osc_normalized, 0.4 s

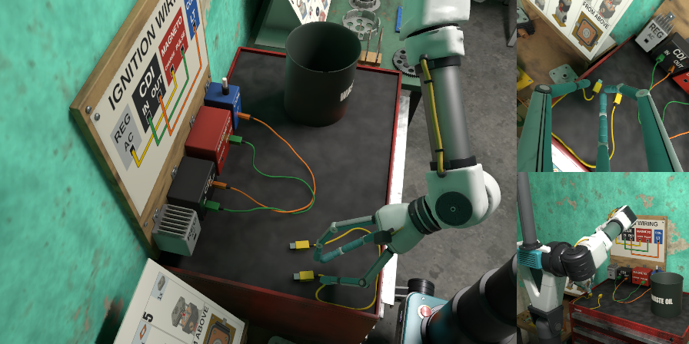R 447 142 66, 65 26 -72, 36 -93 -1, 23, tips 0 -35 200, 8 5 200, -8 5 200. Camera 457 484 857, 17 -53 -83, -96 -29 -1

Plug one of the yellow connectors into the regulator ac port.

[0.004, 0.001, -0.024, 0.000, 0.000, 0.000, 0.74, 0.000, 0.000, 0.000, 0.000, 0.000, 0.000, 0.000, 0.000, 0.000]
